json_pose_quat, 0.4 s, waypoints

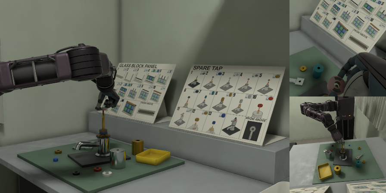R 556 -83 1000, -11 33 -94, 95 32 0, 17, tips 14 18 91, 14 59 92, 5 37 55, -8 35 49, -18 33 45. Camera -186 -1143 1202, 67 74 -11, 74 -67 1
{"arm": {"position": [0.556, -0.083, 1.000], "rotation": [0.142, -0.573, -0.801, -0.103], "gripper": 0.017, "thumb": [0.014, 0.018, 0.091], "index": [0.014, 0.059, 0.092], "middle": [0.005, 0.037, 0.055], "ring": [-0.008, 0.035, 0.049], "little": [-0.018, 0.033, 0.045]}}

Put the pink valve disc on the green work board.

{"arm": {"position": [0.559, -0.140, 1.000], "gripper": 0.013, "thumb": [0.014, 0.020, 0.090], "index": [0.015, 0.054, 0.090], "middle": [0.005, 0.037, 0.056], "ring": [-0.008, 0.034, 0.050], "little": [-0.016, 0.032, 0.046]}}
